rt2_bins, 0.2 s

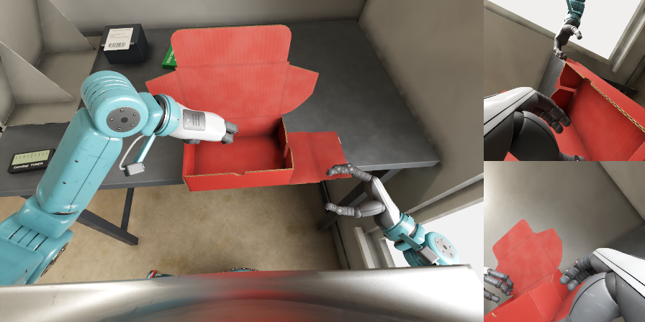R 321 -211 899, 21 97 -9, 94 -18 29, 61, tips 15 9 124, 21 85 125, 4 85 125. L 426 54 956, 41 1 -91, -4 100 -1, 46, tips 15 -16 125, 21 -77 125, 4 -78 125. Base. Camera 128 -3 1368, 50 -2 -86, -4 -100 0

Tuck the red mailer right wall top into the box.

0 114 119 99 133 126 111 82 128 126 128 128 130 128 128 129 128 133 121 99 128 131 128 92 128 137 128 128 119 128 128 119 128 128 128 128
